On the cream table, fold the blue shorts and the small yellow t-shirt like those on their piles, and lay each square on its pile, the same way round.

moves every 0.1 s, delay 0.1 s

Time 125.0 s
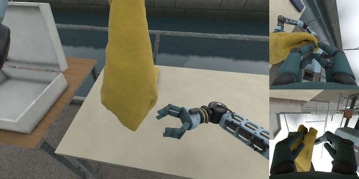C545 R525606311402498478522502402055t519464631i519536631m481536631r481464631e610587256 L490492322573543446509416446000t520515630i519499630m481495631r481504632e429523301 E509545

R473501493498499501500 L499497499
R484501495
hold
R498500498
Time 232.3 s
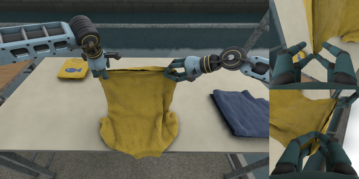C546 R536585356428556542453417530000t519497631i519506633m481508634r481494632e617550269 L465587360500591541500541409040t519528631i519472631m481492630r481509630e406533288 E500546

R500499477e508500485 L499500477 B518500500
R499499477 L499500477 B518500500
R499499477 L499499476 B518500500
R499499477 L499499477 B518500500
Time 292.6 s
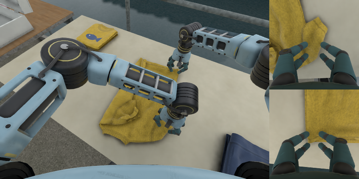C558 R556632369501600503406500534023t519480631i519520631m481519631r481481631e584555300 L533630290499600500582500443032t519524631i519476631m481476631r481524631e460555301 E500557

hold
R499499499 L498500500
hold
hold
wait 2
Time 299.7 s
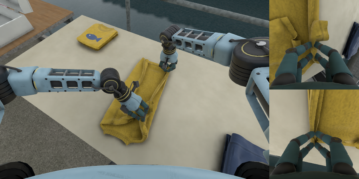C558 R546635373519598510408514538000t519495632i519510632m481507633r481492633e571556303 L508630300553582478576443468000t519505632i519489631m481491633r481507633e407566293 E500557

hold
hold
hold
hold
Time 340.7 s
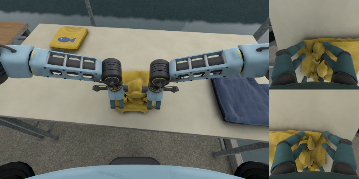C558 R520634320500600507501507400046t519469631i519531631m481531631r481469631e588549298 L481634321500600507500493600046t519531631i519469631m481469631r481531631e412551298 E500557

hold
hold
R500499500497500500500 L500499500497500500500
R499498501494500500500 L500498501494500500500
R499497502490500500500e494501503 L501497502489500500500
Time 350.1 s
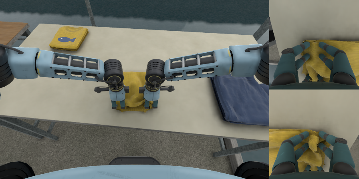C558 R517638321499600501504501400022t519480631i519519631m481519631r481479631e584551301 L482637320500600501498499600020t519518631i519482631m481480631r481521630e414553299 E500557

Rt500504500i500495500m500495500r500504500 Lt500495500i500505500
Rt500504500i500495500m500495500r500504500 Lt500495500i500505500m500504500
Rt500504500i500495500m500495500 Lt500495500i500506500m500505500
Rt500505500i500495500m500495500r500499500 L499505500t500495500i500506500m500506500
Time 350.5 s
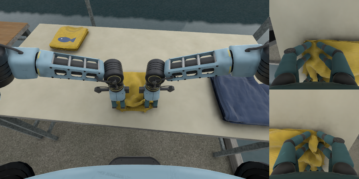C558 R517638321499600501504501400013t519484631i519514631m481515631r481480631e584551301 L482637320501600501498499600011t519513631i519486632m481482631r481522631e414553299 E500557

Rt500505500i500495500m500495500 Lt500495500i500507499
Rt500505500i500494500m500494500 Lt500494500i500507499m500506500
Rt500505500i500494500m500494500r500498501 Lt500494500i500508499m500506500
Rt500505500i500494500m500494500 Lt500493499m500501499
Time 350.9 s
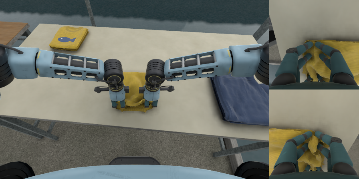C558 R517638321499600501504501400005t519488631i519509632m481510632r481480630e584551301 L482637320501600500498500600004t519509632i519489632m481485632r481522631e414553300 E500557

Rt500506499i500494499m500493499 Lt500496498i500504498m500502499
Rt500501499i500493499m500493499 Lt500489494i500517492m500515494r500487496
Rt500502499i500495499 Lt500482490i500528484m500527487r500475490
Rt500510495i500485492m500487493r500511497 Lt500477486i500535476m500533480r500467484
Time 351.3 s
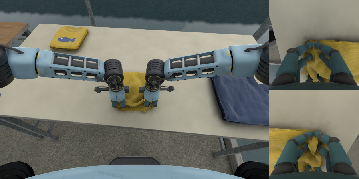C558 R517638321500600501504501400001t519489632i519506632m481505632r481480630e584551301 L482637320500600500498500600000t519507631i519490632m481490630r481519630e414553299 E500557

Rt500519491i500474484m500476485r500523491 Li500535477m500525484r500474487
Rt500524487i500467476m500470478r500531485
hold
Rm500473480
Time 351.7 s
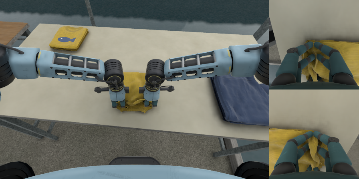C558 R517638321500600501504501400000t519490631i519505632m481501630r481483629e584551301 L482638320500600500498500600000t519507631i519491632m481497628r481513628e414553299 E500557

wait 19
R501498499 L499499500
R501493499 L499493500
R501485500 L500485501
R500478502 L500478502501500500500
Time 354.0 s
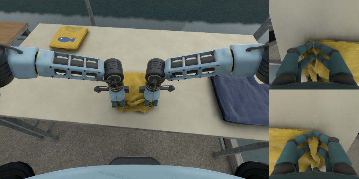C558 R517637320500600500504500400000t519490631i519505632m481501630r481483629e584550300 L482636320500600500498500600000t519506631i519491632m481497628r481513628e414552299 E500557

R500473503501500500500 L500473503502500500500
R500472505503500500500e501485499 L500473505503500500500
R500477506e501486499 L500477506
R500482506502500500500 L500482506502500500500
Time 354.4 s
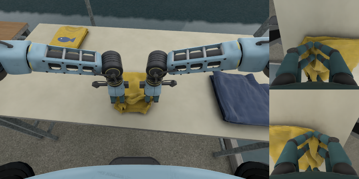C558 R517628322500600502504502400000t519490631i519505632m481501630r481483629e586547299 L482628321500600502498498600000t519506631i519491632m481497628r481513628e413549298 E500557

R500490504501500500500 L500490504
hold
hold
L500499499
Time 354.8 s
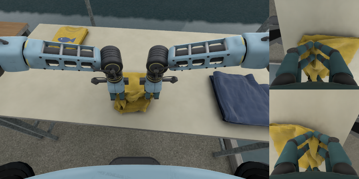C558 R517625323500600503504503400000t519490631i519505632m481501630r481483629e586544299 L482625323500600503498497600000t519507631i519491632m481497628r481513628e412547298 E500557

hold
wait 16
R500507496 L500507503
R500514494499500500500 L501515506499500500500
R500521493 L501521507
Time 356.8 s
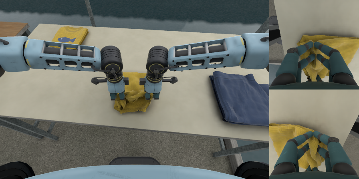C558 R517626323500600503504503400000t519490631i519505632m481501630r481483629e586544299 L482626323500600503498497600000t519506631i519491632m481497628r481513628e413547298 E500557

R500523494498500500500 L501522505498500500500
R500524494498500500500 L500522502498500500500
R500522495498500500500 L500520499
R500516496 L500514498499500500500
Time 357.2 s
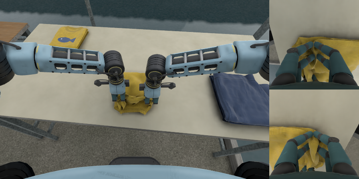C558 R517634321500600501504501400000t519490631i519505632m481501630r481483629e585548300 L482634325500600501498499600000t519506631i519491632m481497628r481513628e415551299 E500557

R500508498
hold
L500500499
hold
hold
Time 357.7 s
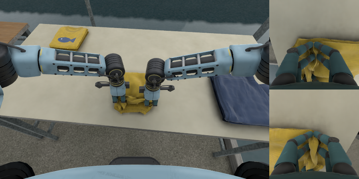C558 R517637320500600500504500400000t519490631i519505632m481501630r481483629e584551300 L482636325500600500498500600000t519506631i519491632m481497628r481513628e416553299 E500557

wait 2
Lt500482489i500530481m500519488r500480490
Lt500499497i500510493m500500498r500495498
Lt500520500i500484499m500477503r500515502
Lt500523501i500474500m500469504r500522503
Lt500528501i500470501m500467503r500525503
Lt500516500i500481500m500481501r500522501
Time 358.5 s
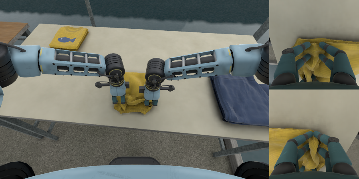C558 R517637320500600500504500400000t519490631i519505632m481501630r481483629e584551300 L482636325500600500498500600031t519524631i519477631m481477631r481525630e416553299 E500557

Lt500508500i500492500m500489500r500516501
Lt500502500m500498500r500511500
L500499499r500506500
Lt500499500i500502500m500502500
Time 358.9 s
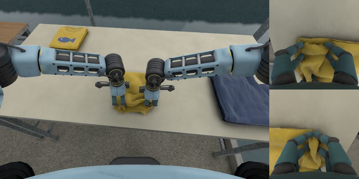C558 R517637320500600500504500400000t519490631i519505632m481501630r481483629e584551300 L482636325500600500498500600055t519535631i519464631m481464631r481543631e416553299 E500557

L500498499t500495499i500508499m500508499r500491500
L500498499t500490499i500515498m500515498r500482499
L500497499t500488498i500518497m500518497r500478498
Li500512498m500512498r500485498
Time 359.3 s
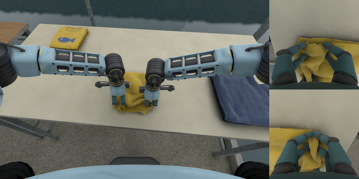C558 R517637320500600500504500400000t519490631i519505632m481501630r481483629e584551300 L482636325500600500498500600040t519529630i519473630m481473630r481534631e416553299 E500557

L500497498t500494499m500506499r500492499
Lt500497500i500502500r500498500
L500497498t500498501i500499501m500499501r500500501
L500498498t500500501r500502501
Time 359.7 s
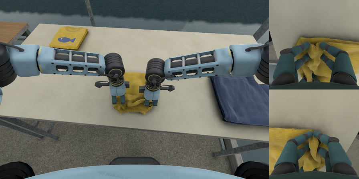C558 R517637320500600500504500400000t519490631i519505632m481501630r481483629e584551300 L482635324500600500498500600023t519521629i519482629m481481629r481524630e415552299 E500557

L500497497t500500501i500498501m500498502
L500497496
L500497496
L500497496r500501500
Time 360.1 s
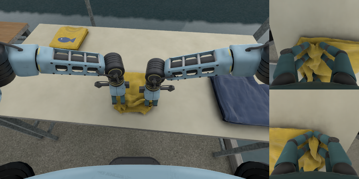C558 R517637320500600500504500400000t519490631i519505632m481501630r481483629e584551300 L482634324500600500498500600025t519521630i519480630m481479631r481526631e415552299 E500557

L499497496i500499501
L499497496
L500497495m500499500
L500497495
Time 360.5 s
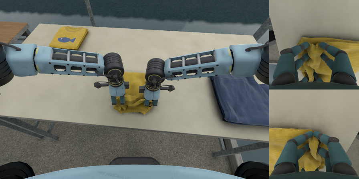C558 R517637320500600500504500400000t519490631i519505632m481501630r481483629e584551300 L482634323500600500498500600026t519521630i519479631m481479631r481527631e414552299 E500557

L500497495
L500497496
L500498496
hold
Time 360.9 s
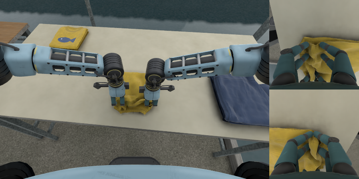C558 R517637320500600500504500400000t519490631i519505632m481501630r481483629e584551300 L482633321500600500498500600026t519521630i519479631m481478631r481527631e414551299 E500557

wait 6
L499500499t500501500i500499500r500501500
Lt500503500i500496500m500497500
L498501499t500506500i500493500m500494500r500502500
L497501499t500507500i500493500m500493500
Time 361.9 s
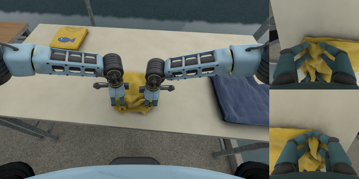C558 R517637320500600500504500400000t519490631i519505632m481501630r481483629e584551300 L482633321500600500498500600030t519523630i519477631m481477631r481527631e414551298 E500557

L496502499m500495500
L496501498
L496501498
hold
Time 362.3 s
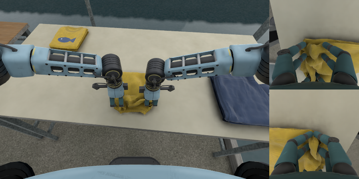C558 R517637320500600500504500400000t519490631i519505632m481501630r481483629e584551300 L480633321500600500498500600041t519529631i519472631m481471631r481528631e413551298 E500557

L498501499
hold
hold
hold
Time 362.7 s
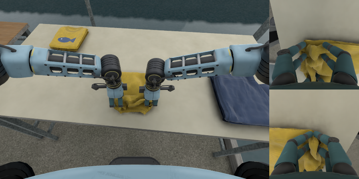C558 R517637320500600500504500400000t519490631i519505632m481501630r481483629e584551300 L480634321500600500498500600042t519529631i519471631m481471631r481529631e412551298 E500557

L500505500
L499510500
L499515500
L499515499
L499511499
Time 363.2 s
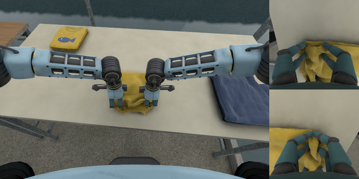C558 R517637320500600500504500400000t519490631i519505632m481501630r481483629e584551300 L479637321500600500498500600042t519529631i519471631m481471631r481529631e412553298 E500557

Lt500500501r500501501
hold
L499504499r500502502
hold
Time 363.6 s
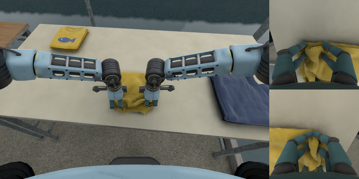C558 R517637321500600500504500400000t519490631i519505632m481501630r481483629e584551301 L479638321501600501498499600042t519529631i519471631m481471631r481528630e412554298 E500557

hold
L499504499r500503502
hold
Lt500494499i500505500m500505500r500497501
Lt500494500
Lr500496501
Lt500495500i500505500m500505500
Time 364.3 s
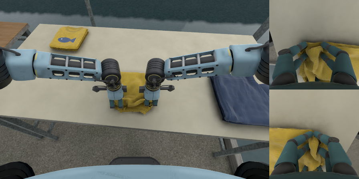C558 R517637321500600500504500400000t519490631i519505632m481501630r481483629e584551301 L479638322501600501498499600033t519524631i519475631m481474631r481527630e412554298 E500557

Lt500495500i500505500m500505500
Lt500494500i500505500r500501501
Lt500495500i500505500m500505500
Lt500495500i500505500m500505500
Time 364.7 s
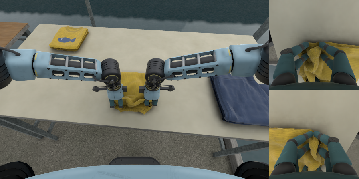C558 R517637321500600500504500400000t519490631i519505632m481501630r481483629e584551301 L479638322501600502498499600023t519519631i519480631m481477631r481527631e412554298 E500557

Lt500494500i500505500m500505500
Lt500495500i500505500m500505500
Lt500494500i500505500m500506500r500501501
Lt500494500i500505500
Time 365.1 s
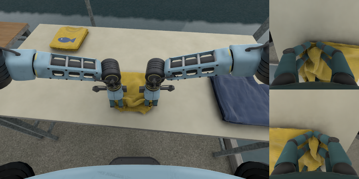C558 R517637321500600500504500400000t519490631i519505632m481501630r481483629e584551301 L479638322501600501498499600012t519512631i519485631m481480631r481527631e412554298 E500557

Lt500494500i500505500m500506500
Lt500494500i500505500m500507500
Lt500494500i500505500m500507499
Lt500494500i500505500m500508499
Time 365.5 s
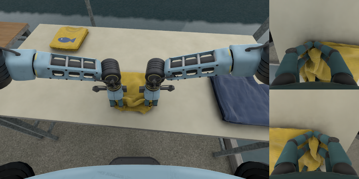C558 R517637321500600500504500400000t519490631i519505632m481501630r481483629e584551301 L479638322501600501498499600000t519506632i519490631m481483632r481528631e412554298 E500557

Li500506500m500508499
Lt500496499i500507499m500508499
Li500508499m500502499
Li500509499
Lt500489495i500515493m500514494r500489498
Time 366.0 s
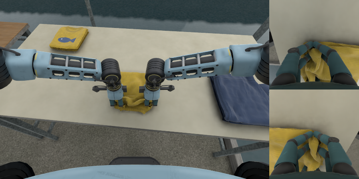C558 R517637321500600500504500400000t519490631i519505632m481501630r481483629e584551301 L479638322501600501498499600000t519504633i519491633m481487632r481528631e412554298 E500557

Lt500481489i500526484m500526487r500476493
Lt500475483i500535474m500535478r500466486
Lm500527482r500469487
Lt500477485m500521486r500474489
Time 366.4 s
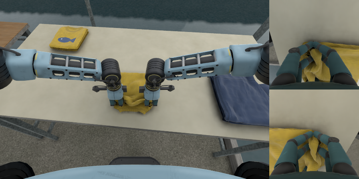C558 R517637321500600500504500400000t519490631i519505632m481501630r481483629e584551300 L479638322501600501498499600000t519502632i519493633m481500627r481520629e412554298 E500557

hold
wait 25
R500497499 L500499498
R500495500 L500494498
R500490500 L500487499
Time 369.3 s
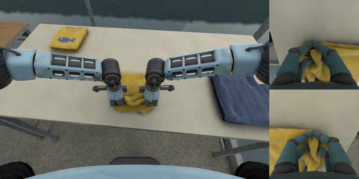C558 R517637320500600500504500400000t519490631i519505632m481501630r481483629e584550300 L479638321500600501498499600000t519502631i519492633m481500627r481520628e412553298 E500557

R500486501 L500481501
R500482502 L500477502e498486500
R500479503501500500500 L500476503501500500500
R500478505502500500500 L500476504502500500500
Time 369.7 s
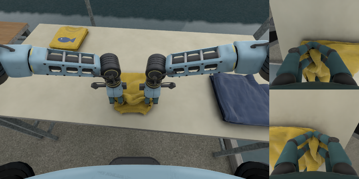C558 R517632321500600500504500400000t519490631i519505632m481501630r481483629e585549300 L479632322500600500498500600000t519502631i519492633m481500627r481519629e412551298 E500557

R500478506503500500500 L500476506502500500500
R500480507 L500480507502500500500
R500484505 L500485506
R500490503 L500491503501500500500
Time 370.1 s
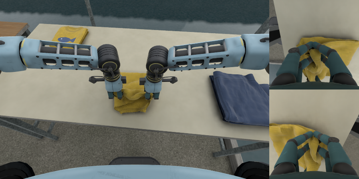C558 R517625323500600503504503400000t519490631i519505632m481501630r481483629e586545299 L479625324500600503497497600000t519502631i519492633m481500627r481519629e411547297 E500557

R500494501
R500498500
hold
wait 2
R500504497 L501504502
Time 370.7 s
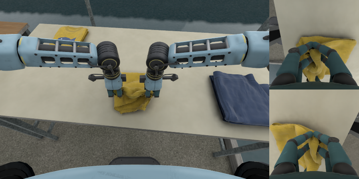C558 R517623324500600503504503400000t519490631i519505632m481501630r481483629e586544299 L479623325500600503497497600000t519502631i519492633m481500627r481519629e411546297 E500557

R500509496 L501509505
R500517493e496505502 L502516508499500500500
R500522492499500500500 L502520509
R501526492498500500500 L502523506498500500500
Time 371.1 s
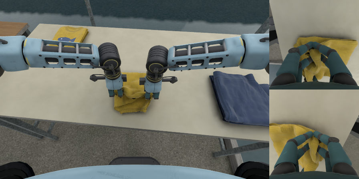C558 R517627323500600503504503400000t519490631i519505632m481501630r481483629e586545299 L480626327500600503497497600000t519502631i519492633m481500627r481519629e412547298 E500557

R500526493498500500500 L501524503
R500523494498500500500 L501521500499500500500
R500517495 L501515499499501500500
R500510496 L501509499
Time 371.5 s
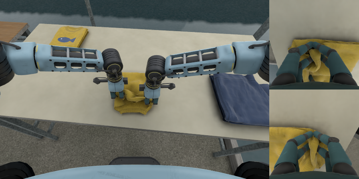C558 R517635321500600500504500400000t519490631i519505632m481501630r481483629e584549300 L480634328500600501497499600000t519502631i519492633m481500627r481519629e414551299 E500557

hold
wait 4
Lt500478486i500534476m500521486
Lt500490493i500522486m500509494r500484495
Lt500515500i500494497m500484503r500502501
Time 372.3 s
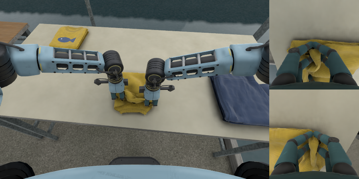C558 R517637320500600500504500400000t519490631i519505632m481501630r481483629e584550300 L480636328500600500498500600000t519502631i519492633m481500627r481519629e415553299 E500557

Lt500527500i500476499m500467504r500515502
Lt500530500i500474500m500464503r500519502
Lt500523500i500475501m500471501r500521502
Lt500512500m500487500r500516501
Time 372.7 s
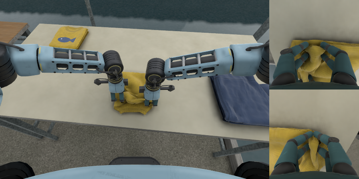C558 R517637320500600500504500400000t519490631i519505632m481501630r481483629e584550300 L480636328500600500498500600038t519528631i519474632m481471631r481530631e415553299 E500557

Lm500496500r500512500
hold
Lm500501500r500504499
Lr500501500
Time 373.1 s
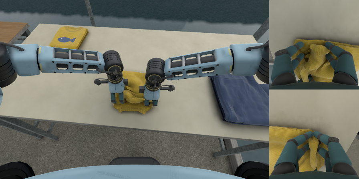C558 R517637320500600500504500400000t519490631i519505632m481501630r481483629e584550300 L480636328500600500498500600055t519536631i519465631m481463631r481542631e415553299 E500557

L500499500r500499500
Lr500498500
Lr500497500
Lr500497500
L500499499r500497500
Lr500497500
Lr500497500
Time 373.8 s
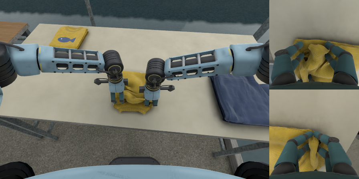C558 R517637320500600500504500400000t519490631i519505632m481501630r481483629e584550300 L480636328500600500498500600055t519536631i519464631m481464631r481538631e415553299 E500557

Lr500497500
hold
L500499499r500498500
Lr500499500
hold
Lr500501500
hold
L500499499
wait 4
L502500492501500500500
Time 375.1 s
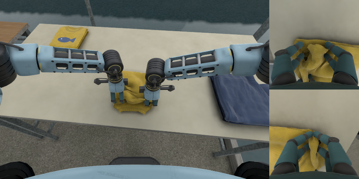C558 R517637320500600500504500400000t519490631i519505632m481501630r481483629e584550300 L480635328500600500498500600055t519536631i519464631m481464631r481536631e415552299 E500557

L504500486503500500500
L505501484504500500500
L504503487
L502508491502500500500
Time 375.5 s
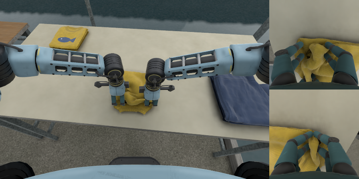C558 R517637320500600500504500400000t519490631i519505632m481501630r481483629e584550300 L482636324500600504498496600055t519536631i519464631m481464631r481537631e415552299 E500557

L501513495
L501511497r500499500
hold
Lr500498501
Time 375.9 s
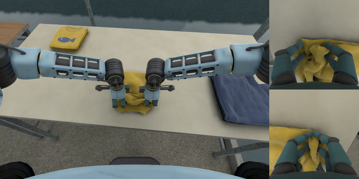C558 R517637320500600500504500400000t519490631i519505632m481501630r481483629e584550300 L482638324500600505498495600055t519536631i519464631m481464631r481538630e415553299 E500557

hold
L500503498r500497501
hold
Lt500495500i500505500m500505500r500494501
Lr500495501
L500503498498500501500t500495500m500505500r500495500
